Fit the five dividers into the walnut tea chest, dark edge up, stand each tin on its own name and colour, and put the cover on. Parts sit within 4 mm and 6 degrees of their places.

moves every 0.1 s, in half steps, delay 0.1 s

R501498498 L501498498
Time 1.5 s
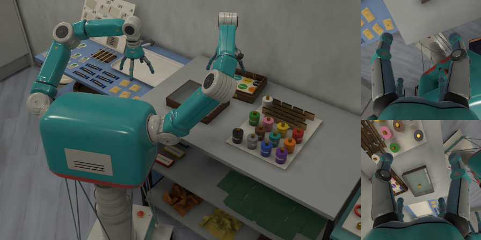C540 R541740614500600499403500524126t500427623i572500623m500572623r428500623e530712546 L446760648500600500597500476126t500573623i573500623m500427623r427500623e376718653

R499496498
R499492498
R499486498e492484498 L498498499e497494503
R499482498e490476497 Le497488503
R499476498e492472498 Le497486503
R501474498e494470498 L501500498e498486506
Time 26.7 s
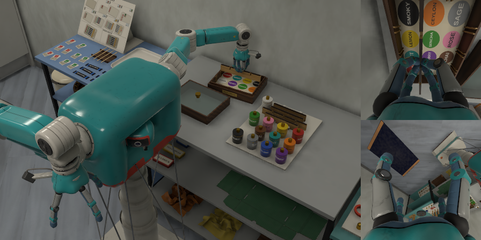C540 R436699412499600500560500580126t500427623i572500623m500572623r428500623e381665455 L570801704499600501526501403003t500508622i509500622m500491623r492500623e502743680

hold
hold
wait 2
L502500499
L502502499
L501506498
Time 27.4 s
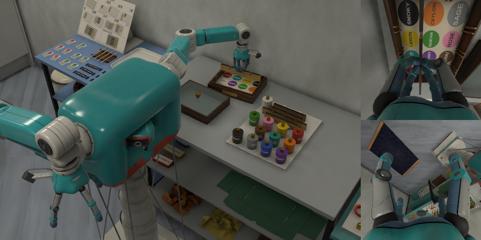C540 R436699412499600500560500580126t500427623i572500623m500572623r428500623e381665455 L570801704499600501526501403003t500508622i509500622m500491623r492500623e502743680

L500508500
L500510500
L500510500
L500510500
L500508500
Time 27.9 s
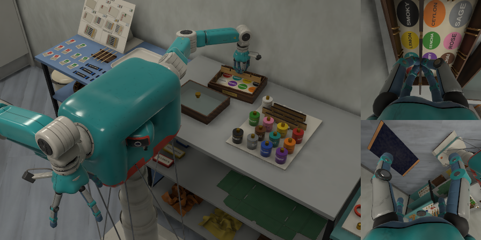C540 R436699412499600500560500580126t500427623i572500623m500572623r428500623e381665455 L570804704499600501526501403003t500508622i509500622m500491623r492500623e502745680

L498510499
L498510499
L500510500
L500510500
L500510500
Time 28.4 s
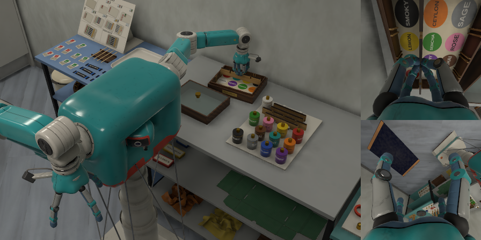C540 R436699412499600500560500580126t500427623i572500623m500572623r428500623e381665455 L570807704499600501526501403003t500508622i509500622m500491623r492500623e503746680

L500508500
L501508498i465500467m501537465r536500464
L499508498
L498510499t501476482m501537465
L500510500m501537465
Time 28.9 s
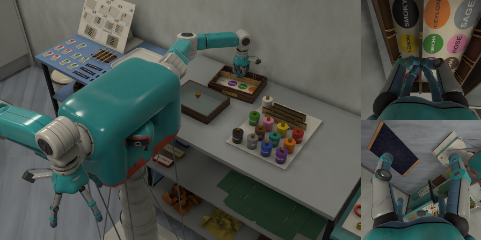C540 R436699412499600500560500580126t500427623i572500623m500572623r428500623e381665455 L570810704500600501526501403003t500508622i509500622m500491623r492500623e503748679

L500508500t501476482m501537465
Lm501537464
L500498500m501537464
Lm501537464
Lm501537464
Lm501537464
Lm501537464
Lm501537464
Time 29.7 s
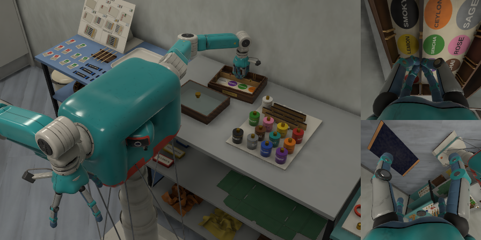C540 R436699412499600500560500580126t500427623i572500623m500572623r428500623e381665455 L570811704499600501526501403003t500508622i509500622m500491623r492500623e503748679

Lt501478484i467500471m501535469r534500468
L498498499t500489494i483500490m501518489r518500488
L498496499t500501500i501500500m500499500r499500500
Lt500502500i502500500m500498500r498500500
L500494500t500502500i502500500m500497500r497500500
L500488500t500503499i503500499m500497499r497500499
L500478500t500505500i505500500m500495500r494500500
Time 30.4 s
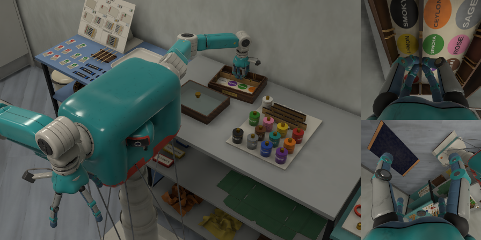C540 R436699412499600500560500580126t500427623i572500623m500572623r428500623e381665455 L570811704499600501526501403010t500511623i512500623m500488624r489500623e503748679

L500466500t500506500i506500500m500495500r494500500
L500456500t500504500i503500500m500497500r496500500
L508452486500490500500i501500500
L517454467500476500500
L526462449500466500500
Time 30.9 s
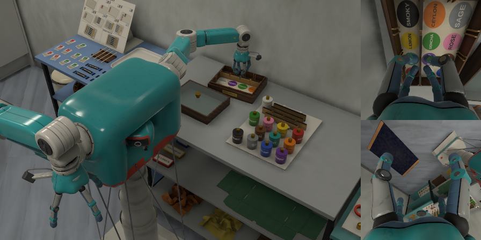C540 R436699412499600500560500580126t500427623i572500623m500572623r428500623e381665455 L571801702500600501531501405021t500517623i517500623m500483623r483500623e503742680

L531476436500464500500
L535486428500462500500
L537492429500462500500e527510491
L537494429498462499500
L537496429498462499500
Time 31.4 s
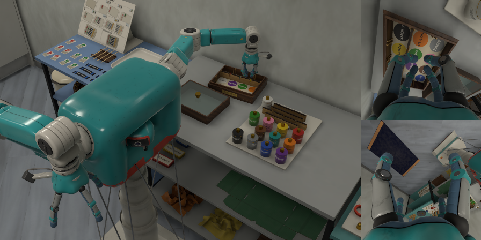C540 R436699412499600500560500580126t500427623i572500623m500572623r428500623e381665455 L580797686500600501558501419021t500517623i517500623m500483623r483500623e508742679

L537496427500462500500
L536498427500462500500
L535498428500462500500
L537498429498462499500
L537496429498462499500e545510477
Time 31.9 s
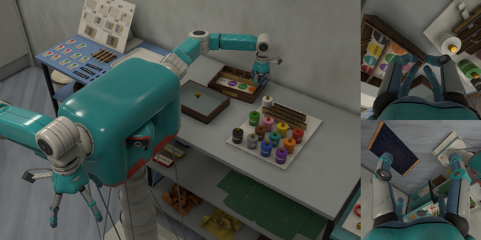C540 R436699412499600500560500580126t500427623i572500623m500572623r428500623e381665455 L591797665500600501584501446021t500517623i517500623m500483623r483500623e521743675

L535498428500462500500
L536498427500462500500
L537498429500462500500
L537498429500462500500
L535498428500462500500
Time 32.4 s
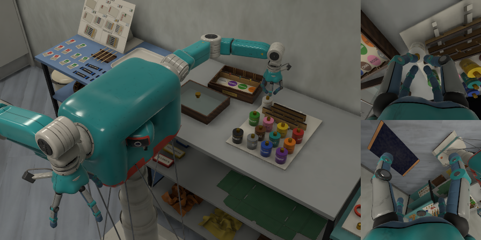C540 R436699412499600500560500580126t500427623i572500623m500572623r428500623e381665455 L601797646500600502598500479021t500517623i517500623m500483623r483500623e534745667

L535500428500464500500
L534502432500466500500e545524456
L530508440499470498500
L525512451499478498500
L514516469500488500500
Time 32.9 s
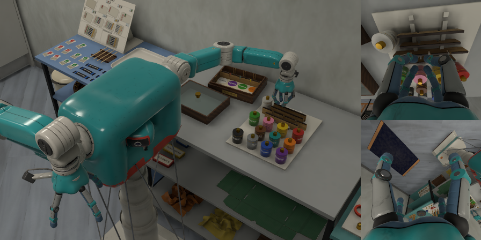C540 R436699412499600500560500580126t500427623i572500623m500572623r428500623e381665455 L610798628500600501600500510021t500517623i517500623m500483623r483500623e545750656

L505520487
L501516498500498500500
hold
hold
hold
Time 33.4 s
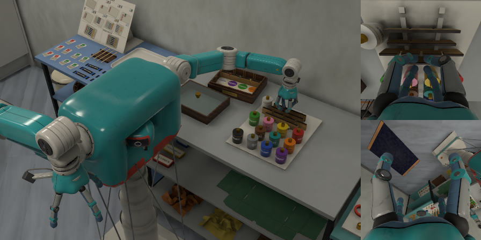C540 R436699412499600500560500580126t500427623i572500623m500572623r428500623e381665455 L612802626500600502599500514021t500517623i517500623m500483623r483500623e546751654

L499498502
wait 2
L500510500
L501522498
L501528498498502499500
L501528498
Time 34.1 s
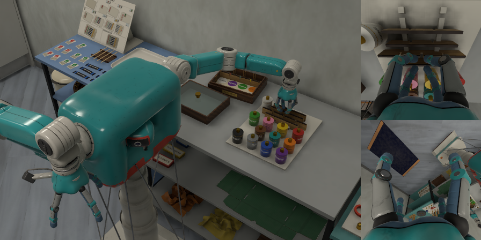C540 R436699412499600500560500580126t500427623i572500623m500572623r428500623e381665455 L612806626500600501599500513021t500517623i517500623m500483623r483500623e546753654

L500528500
L500524500t500497500i497500500m500504500r503500500
L499516502t500496500i496500500m500505500
L500510500i496500500m500505500r504500500
L498504499t500496501i496500501m500505500r504500501
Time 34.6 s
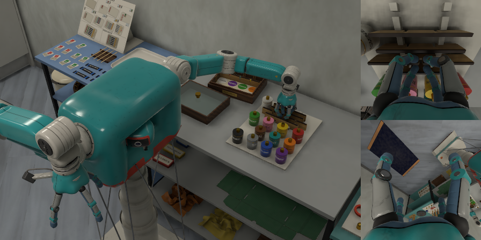C540 R436699412499600500560500580126t500427623i572500623m500572623r428500623e381665455 L612812626500600501599500513015t500514623i514500623m500486623r485500623e546756653

Lt500496501i496500501m500505500r504500501
Lt500495500i495500500m500506500r505500500
Lt500500499i498500499m500500499r506500499
Lt500493497i490500495m500510495r509500496
Lt500482489i475500483m500525483r523500484
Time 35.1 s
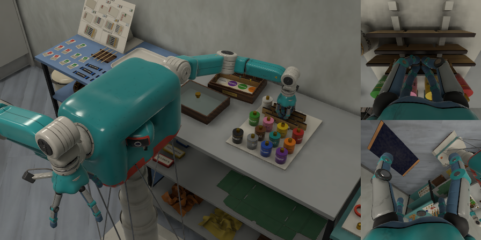C540 R436699412499600500560500580126t500427623i572500623m500572623r428500623e381665455 L612813625500600501599500513009t500511624i511500624m500489624r489500624e545756653

L500496500t500473481i465500470m500535470r533500471
L500484500t500473478i463500465m500537465r536500466
L499470502i464500466r535500467
L499454502t500474479
L497440503
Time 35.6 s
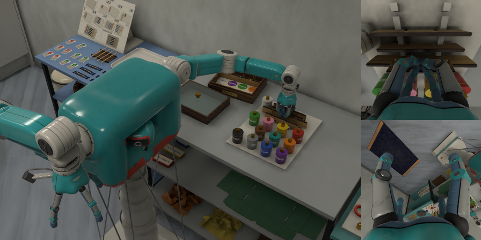C540 R436699412499600500560500580126t500427623i572500623m500572623r428500623e381665455 L612810625500600501599500513003t500508622i509500623m500492623r491500622e546755654

L491428510e496470515
L484424523500498500500e485468525
L464440551500496500500e466468543
L447462575500496500500
L438480587500496500500
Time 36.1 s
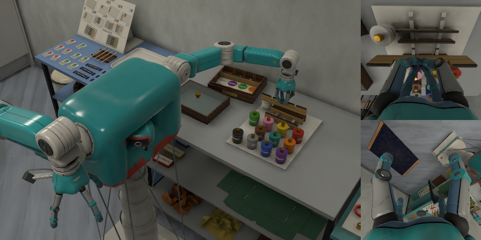C540 R436699412499600501560500580126t500427623i572500623m500572623r428500623e381665455 L607792633501600501599499515003t500508622i509500623m500492623r492500622e538745663

L436490589499496502500
L436496589499496502500
L436498589501494502500
L436498589502494501500
L436498589500496500500e425516528
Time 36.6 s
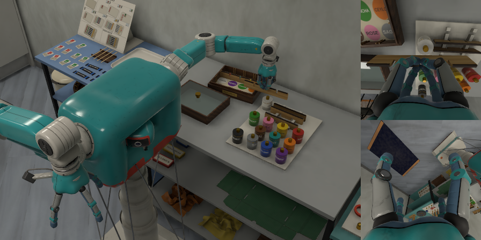C540 R436699412499600500560500580126t500427623i572500623m500572623r428500623e381665455 L589791656500600501598500519003t500508622i509500623m500492623r492500622e518745675

L438498589500496500500e428514523
L438500589501496502500e431506519
L439504585501496502500e438504515
L440506581500496500500
L446510573500496500500
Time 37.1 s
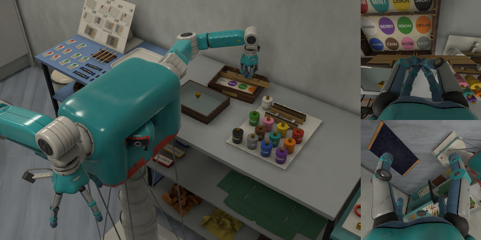C540 R436699412499600500560500580126t500427623i572500623m500572623r428500623e381665455 L572791679499600501597500523003t500508622i509500623m500492623r492500622e499748680

L455516563500496500500
L470526544
L483534527502498501500
L493534513
L497526503t500475481r535499467
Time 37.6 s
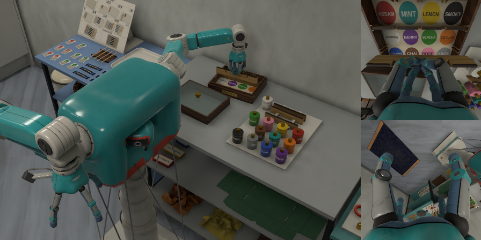C540 R436699412499600500560500580126t500427623i572500623m500572623r428500623e381665455 L563798692499600501597500525003t500508622i509500623m500492623r492500622e492750680

L501514498
hold
L500498500
hold
hold
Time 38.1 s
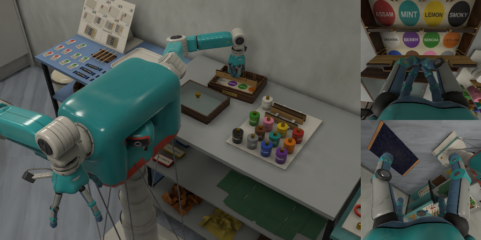C540 R436699412499600500560500580126t500427623i572500623m500572623r428500623e381665455 L563801692499600501597500525003t500508622i509500623m500492623r492500622e492751680

hold
L500498500499500502500
L500500500497502505500
L502504501
L502508501
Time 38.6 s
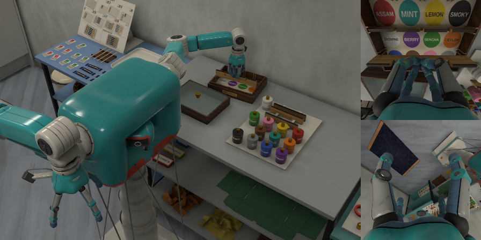C540 R436699412499600500560500580126t500427623i572500623m500572623r428500623e381665455 L563801692497600500597503524003t500508622i509500623m500492623r492500622e493750680

L500508500
L498508499
L500510500
L500510500
L500510500
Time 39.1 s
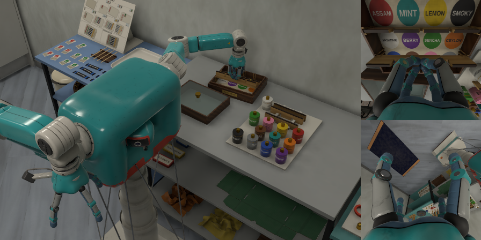C540 R436699412499600500560500580126t500427623i572500623m500572623r428500623e381665455 L563804692497600500597503524003t500508622i509500623m500492623r492500622e493752680

L500510500
L500510500
L500510500
L500508500
L500508500i464499466m501537465r535499467
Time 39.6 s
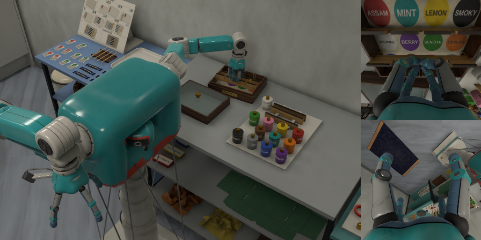C540 R436699412499600500560500580126t500427623i572500623m500572623r428500623e381665455 L563807692497600500597503524003t500508622i509500623m500492623r492500622e493753679

L500510500
L500510500i464499465m501537464r535499466
L500510500i464499465m501537464r535499466
L498508499i464499466r535499467
L498508499i464499466m501537464r535499467
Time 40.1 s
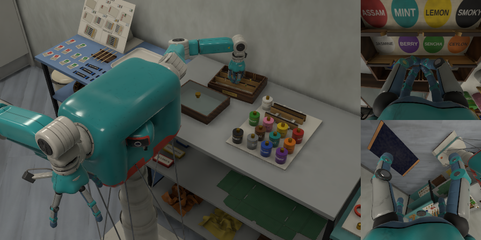C540 R436699412499600500560500580126t500427623i572500623m500572623r428500623e381665455 L563811692497600500597503524003t500508622i509500623m500492623r492500622e493754679

L500506500i464499466m501537464r535499466
Li464499466m501537464r535499466
L500498500i464499466m501537464r535499466
Li464499466m501537464r535499466
Li464499466m501537464r535499466
Li464499466m501537464r535499466
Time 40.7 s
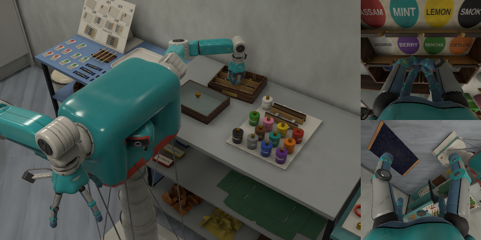C540 R436699412499600500560500580126t500427623i572500623m500572623r428500623e381665455 L563812692497600500597503524003t500508622i509500623m500492623r492500622e493755679

Li464499466m501537464r535499466
Li464499466m501537464r535499466
Lt500478484i467499472m501533470r532499472
Lt500490495i484499491m501516491r515499491
L500496500t500501500i501500500m500499500r499500500
Lt500502500i502500500m500498500r498500500
L500494500t500502499i503500499m500497499r497500499
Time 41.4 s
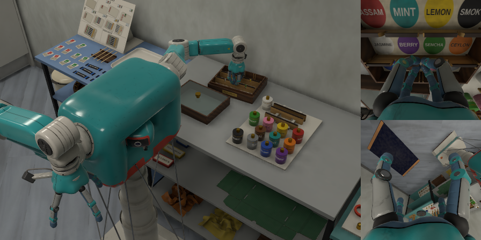C540 R436699412499600500560500580126t500427623i572500623m500572623r428500623e381665455 L563811692497600500597503524008t500511623i511500623m500489624r489500623e493754679

L500486500t500503499i503500499m500497499r497500499
L500476500t500505500i505500500m500494500r495500500
L500464500t500506500i505500500m500494500r495500500
L500452500t500503501m500496501r497500501
L514450487499502502500i501500500m500499500
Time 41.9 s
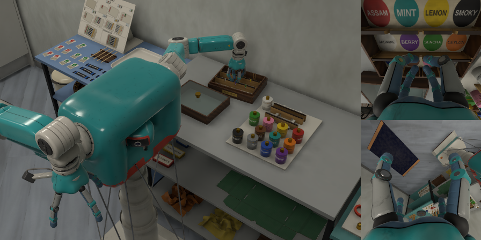C540 R436699412499600500560500580126t500427623i572500623m500572623r428500623e381665455 L563804692497600500597503524021t500517623i516500623m500483623r484500623e493751680

L531454469500502500500
L553464448501504498500
L567476433
L575488424500504500500
L578494423500504500500e578504477
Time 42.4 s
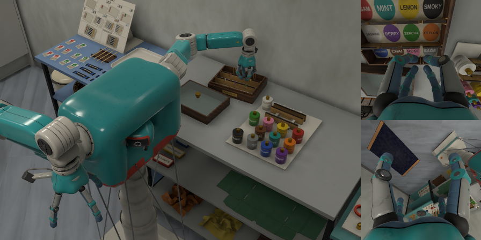C540 R436699412499600500560500580126t500427623i572500623m500572623r428500623e381665455 L577797678497600500598502521020t500517623i517500623m500483623r483500623e507748678

L580496422501506498500
L580496422
L578496421501504498500
L578498421501506498500
L578498421e580504448
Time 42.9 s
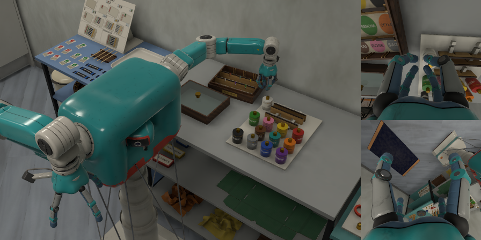C540 R436699412499600500560500580126t500427623i572500623m500572623r428500623e381665455 L597796659498600501598502517020t500517623i516500623m500483623r483500623e525747672

L575498424499504498500
L570500429499504496500
L562502437499504496500
L550506449
L540512459500502500500
